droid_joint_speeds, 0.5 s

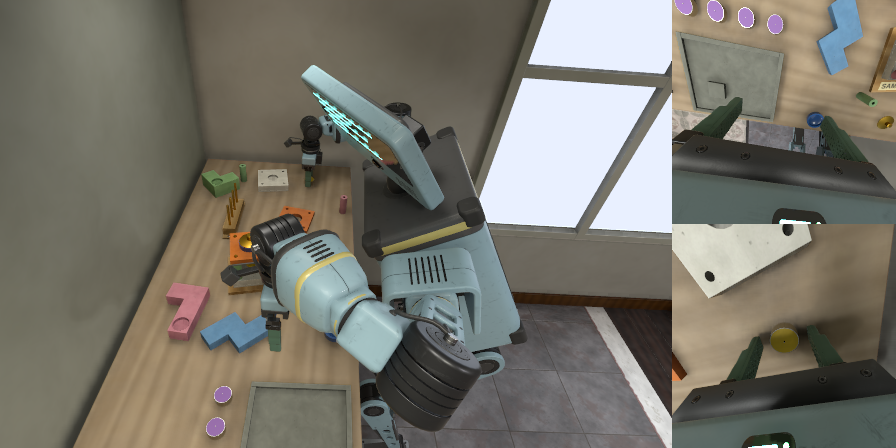R joints 125 93 -101 110 88 -84 18, 389 -520 842, 1 0 -100, 0 -100 0, 63. L joints 15 124 38 126 127 -85 50, 365 296 1058, 0 0 -100, 0 -100 0, 110. Torso joints 356. Base. Camera 275 786 1717, 0 -77 -64, -100 -5 7

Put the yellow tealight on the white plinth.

[0.00, 0.00, 0.00, 0.00, 0.00, 0.00, 0.00, 0.69, 0.00, 0.00, 0.00, 0.00, 0.00, 0.00, 0.00, 0.00, 0.000, 0.000, 0.000, 0.000]
